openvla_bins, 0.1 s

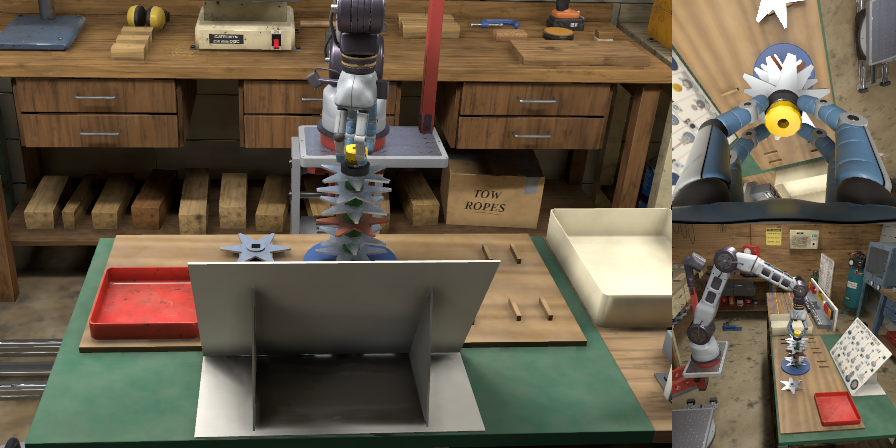R 35 -130 1528, -3 89 46, 25 -44 86, 31, tips 20 -24 147, 18 23 146, -18 23 146, -18 -24 147. Base. Camera 844, 3 -88 -47

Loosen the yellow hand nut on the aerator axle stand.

128 128 128 128 128 128 82 128 130 128 128 126 127 128 126 128 128 128 128 128 128 128
